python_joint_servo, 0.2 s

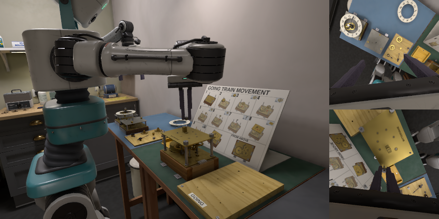R joints 82 40 -75 109 87 -101 -164, 427 -160 162, 0 0 -100, -79 61 0, 14. L joints 118 57 -87 117 -63 106 -78, 353 239 317, 0 0 -100, 61 -79 0, 128. Torso joints 389. Base. Camera 1 -772 357, 46 86 -21, 87 -49 -7
right.servo_j([1.433, 0.699, -1.314, 1.904, 1.526, -1.765, -2.869])
right.gripper.move(0.014)
left.servo_j([2.066, 0.989, -1.515, 2.042, -1.104, 1.854, -1.362])
left.gripper.move(0.128)
torso.move(0.389)
base.move(0.000, 0.000, 0.000)

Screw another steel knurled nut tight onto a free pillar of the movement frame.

right.servo_j([1.419, 0.702, -1.321, 1.906, 1.511, -1.752, -2.869])
right.gripper.move(0.000)
